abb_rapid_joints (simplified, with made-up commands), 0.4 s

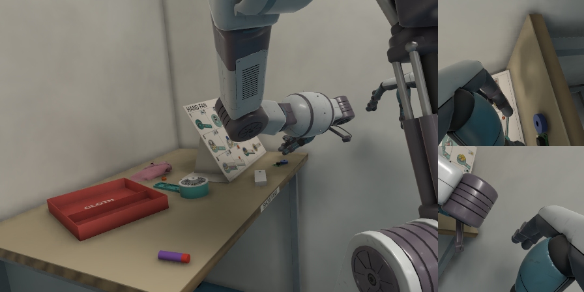R joints -4 32 23 134 43 -60 -2, 512 -396 180, 34 5 -94, 93 15 34, 119, tips 21 -14 152, 30 130 154, 6 130 154. L joints 65 -4 -78 68 -14 -103 34, 724 -116 57, 14 81 -58, -99 17 0, 26, tips 22 -26 154, 22 -90 155, 9 -54 93. Torso joints 525. Base. Camera -432 378 358, 96 -20 -21, -22 -97 -8
T_ROB_R: MoveAbsJ [-4.4,31.9,23.4,133.6,43.0,-60.0,-1.7], v10, fine, tool0;
T_ROB_R: g_MoveTo 119.0;
T_ROB_R: Set_thumb [21.3,-13.6,151.9];
T_ROB_R: Set_index [29.9,129.7,153.6];
T_ROB_R: Set_middle [5.8,130.3,154.5];
T_ROB_L: MoveAbsJ [65.4,-4.4,-78.3,68.0,-13.8,-103.3,33.7], v10, fine, tool0;
T_ROB_L: g_MoveTo 26.3;
T_ROB_L: Set_thumb [21.6,-25.5,153.5];
T_ROB_L: Set_index [22.4,-90.2,155.1];
T_ROB_L: Set_middle [8.9,-54.2,92.5];
Set_torso [524.8];
Set_base [0.0,0.0,0.0];

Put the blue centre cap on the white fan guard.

T_ROB_R: MoveAbsJ [-4.4,31.9,23.4,133.7,43.0,-60.1,-1.6], v10, fine, tool0;
T_ROB_R: Set_thumb [21.2,-13.5,151.9];
T_ROB_R: Set_index [30.0,129.5,153.6];
T_ROB_R: Set_middle [5.7,130.2,154.5];
T_ROB_L: MoveAbsJ [66.2,-4.1,-80.6,67.6,-12.1,-102.9,36.3], v30, fine, tool0;
T_ROB_L: g_MoveTo 26.4;
T_ROB_L: Set_thumb [21.8,-25.4,153.6];
T_ROB_L: Set_index [22.3,-90.4,155.1];
T_ROB_L: Set_middle [8.8,-54.3,92.7];
Set_base [0.1,0.0,0.0];
